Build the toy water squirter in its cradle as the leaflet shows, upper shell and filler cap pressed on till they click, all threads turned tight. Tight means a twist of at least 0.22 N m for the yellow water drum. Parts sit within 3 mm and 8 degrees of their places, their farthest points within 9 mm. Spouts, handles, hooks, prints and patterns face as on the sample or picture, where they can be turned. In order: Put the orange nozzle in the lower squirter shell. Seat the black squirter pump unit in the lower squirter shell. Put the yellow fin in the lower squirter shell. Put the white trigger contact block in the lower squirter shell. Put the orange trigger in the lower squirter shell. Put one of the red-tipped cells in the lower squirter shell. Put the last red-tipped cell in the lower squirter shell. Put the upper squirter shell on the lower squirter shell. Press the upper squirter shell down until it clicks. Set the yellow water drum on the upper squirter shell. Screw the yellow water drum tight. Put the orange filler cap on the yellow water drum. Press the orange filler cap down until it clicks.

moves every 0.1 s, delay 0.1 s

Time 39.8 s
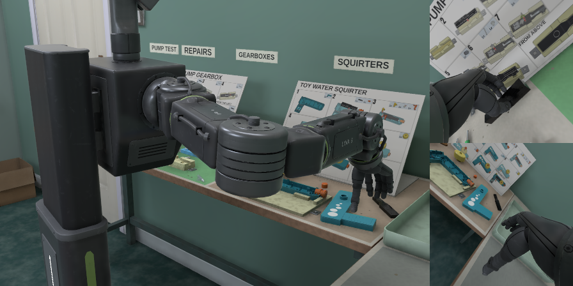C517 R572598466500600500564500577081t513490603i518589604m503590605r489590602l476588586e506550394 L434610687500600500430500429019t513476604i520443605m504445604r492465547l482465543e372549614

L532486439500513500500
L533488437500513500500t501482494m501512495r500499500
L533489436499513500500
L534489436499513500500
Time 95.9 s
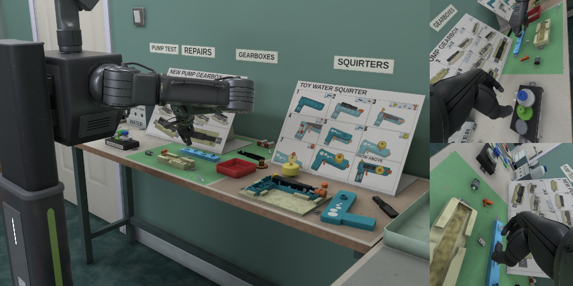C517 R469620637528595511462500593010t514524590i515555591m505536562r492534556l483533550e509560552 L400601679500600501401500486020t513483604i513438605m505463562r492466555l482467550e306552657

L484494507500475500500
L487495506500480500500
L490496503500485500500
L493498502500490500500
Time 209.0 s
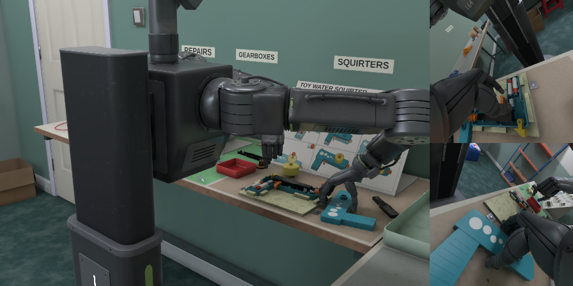C517 R577628524499600501413499550070t512498604i517580605m503580605r489580602l477578591e584550451 L533612565500600500529500596014t513479604i513442605m506464562r491467555l482467550e474546598

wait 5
R498497500m499499501
R498490500
R498481500e500490498
R498475500e499488497 Le501500499
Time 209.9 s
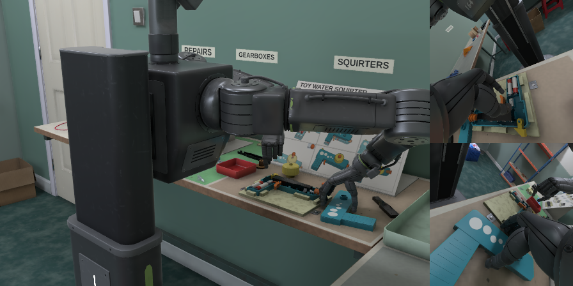C517 R577628524499600500413499550069t512498604i517580605m503580606r489580602l477578591e584550451 L533612565500600500529500596014t513479604i513442605m506464562r491467555l482467550e474547598

R498477499m501500500
R498483500
R499489500
R499494500
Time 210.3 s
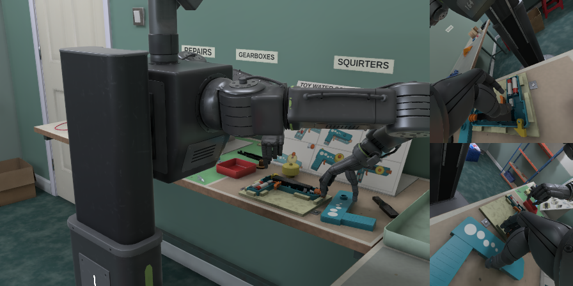C517 R577620525500600500413500550069t512498604i517580605m504580606r489580602l477578591e584546449 L533612565500600500529500596014t513479604i513442605m506464562r491467555l482467550e474546598

R499497500
hold
hold
hold
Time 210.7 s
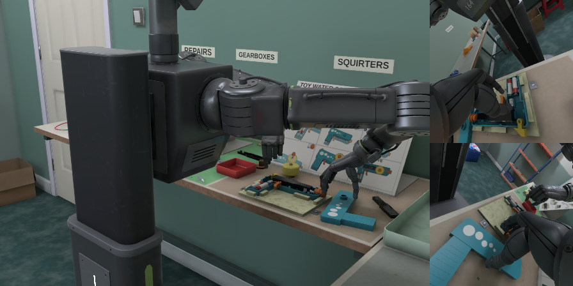C517 R577619525500600500413500550069t512498604i517580605m504580606r489580602l477578591e584546449 L533612565500600500529500596014t513479604i513442605m506464562r491467555l482467550e474546598

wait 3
R499506500
R499514500
R499521499
R499523499
R499519499
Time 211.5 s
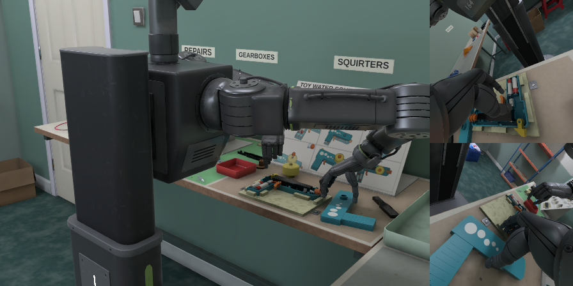C517 R577624524500600500413500550069t512498604i517580605m504580606r489580602l477578591e584549451 L533612565500600500529500596014t513479604i513442605m506464562r491467555l482467550e474546598

R498514500
R499508500
R499504500
Rm499502500
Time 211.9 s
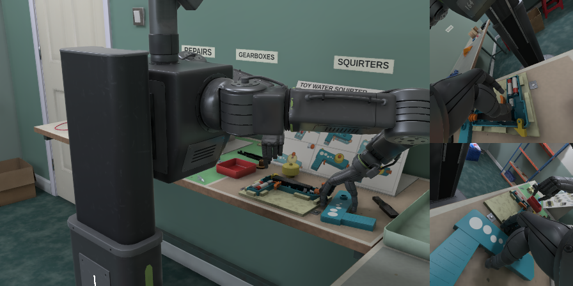C517 R577628524500600500413500550069t512498604i517580605m504579606r489580602l477578591e584550452 L533612565500600500529500596014t513479604i513442605m506464562r491467555l482467550e474546598

R498501501
hold
Rm499504499
Rm499505499
hold
Rm499506499
hold
Rm499507499
hold
Rm499508499
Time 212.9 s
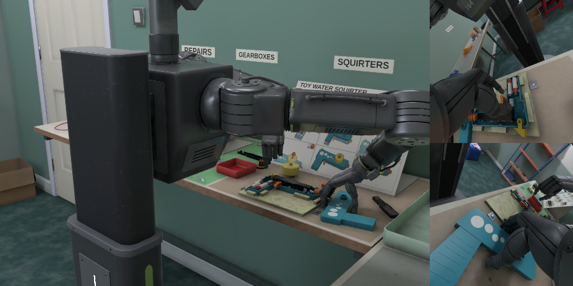C517 R577630524500600500413500550068t512498604i517580605m504578605r489580602l477578590e584551452 L533612565500600500529500596014t513479604i513442605m506464562r491467555l482467550e473546598

Rt500503500i500497500m499500500r500498500l500497501
Rt500509500i500492500m500492500r500492500l500491501
Rt500512500i500488500m500488500r500488500l500488501
Rt500512500i500488500m500488500r500488500l500489500
Rt500511500i500488500m500489500r500488500l500497499
Rt500505500i500499500m500499500r500496500l500501500
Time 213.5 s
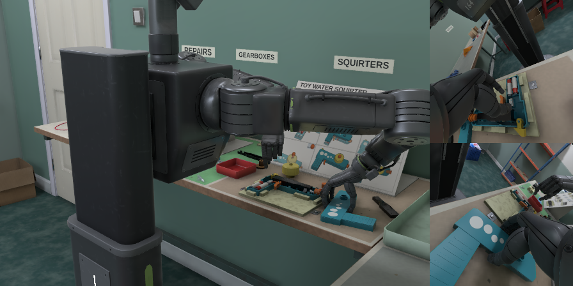C517 R577630525500600500413500550050t512507604i517569605m504569605r489570602l477566592e584551452 L533612565500600500529500596014t513479604i513442605m506464562r491467555l482467550e473546598

Rt501517498i500496499m500499499r500499500
Rt501528495i500492499m500497498r501498499
Rt501529494i500489498m500494498
Rt501529494i500485498m500489498l500498500
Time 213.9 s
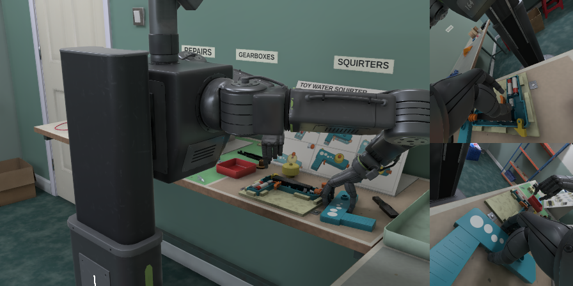C517 R577629524500600500413500550048t513509604i517569605m503569605r489569602l477567592e584550452 L533612565500600500529500596014t513479604i513442605m506464562r491467555l482467550e474546598

Ri500484498l500497500
Rt500528494
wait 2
R499491500e501494501 L496497501500498500500
R499481500 L494495503500495500500
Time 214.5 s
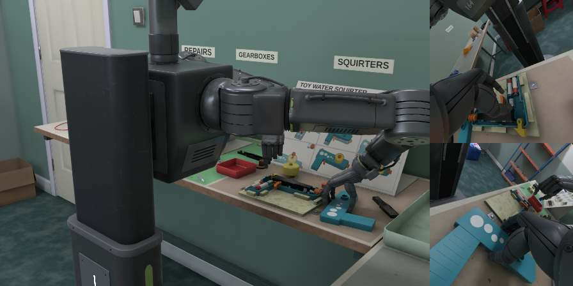C517 R577629524500600500413500550047t513509604i518569605m503569605r490569602l477564592e584550452 L533612565500600500529500596014t513479604i513442605m506464562r491467555l482467550e473546598

R499468500 L488494507500490500500
R498459501 L483494512500484500500
R494459505500504500500 L476495516500478500500
R490465510500509500500 L472495520500474500500e455490520
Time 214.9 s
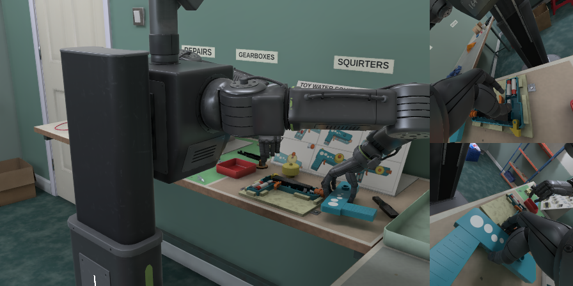C517 R577618525500600500413500550047t513509604i518569605m503568605r490569602l477564592e584546448 L529610568500600500515500599014t513479604i513442605m506464562r491467555l482467550e464544603

R487477514500518500500e498489495 L469494522500471500500e449487519
R486487515500525500500e498490494 L467494522500469500500
R484495516500530501500e499494497 L467493522500469500500
R483498518500531500500e500499500 L466494523499469500500
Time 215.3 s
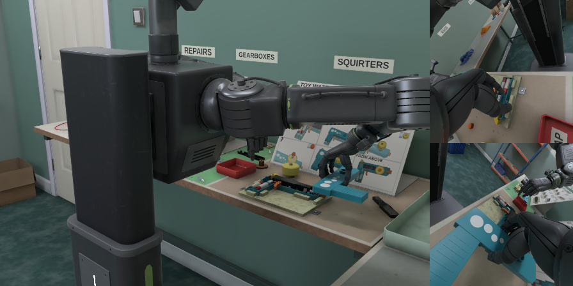C517 R573611529501600500424501565047t513509604i518569605m503568605r490569602l477564592e583543447 L520609575500600500484500599014t513479604i513442605m506464562r491467555l482467550e450540608

R481499520500532500500e501498503 L467494524500469500500
R481500521500532500500e501499508 L467495524500468500500
R480499522501532500500t499529494m501490498e502501512 L467494523500468500500
R480499521501532500500e503502516 L467493523500468500500e443499494
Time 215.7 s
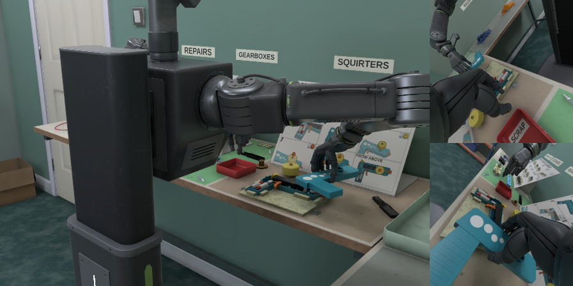C517 R568611536500600499454501589047t513509604i518568605m503568605r490569602l477564592e583542447 L509607583500600500448500585014t513479604i513442605m506464562r491467555l482467550e430536611

R479498521501532500500e504501520 L467492522500469500500e443505492
R480499521501532501500 L467494522500469500500e444512489
R481499522501532500500 L467494522500468500500e445514485
R482499522501532500500 L468494523500468500500e448515482
